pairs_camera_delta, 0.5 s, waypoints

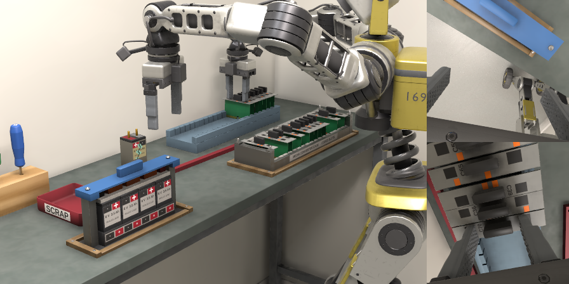R 77 -147 2268, 1 95 32, 78 19 -60, 50. L -102 -56 1501, 1 95 32, 35 -30 89, 110. Base. Camera 687, -1 -95 -32

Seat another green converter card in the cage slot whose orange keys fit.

R: position x=+1 y=+0 z=+0 grip=-50 | L: position x=+0 y=+0 z=+0
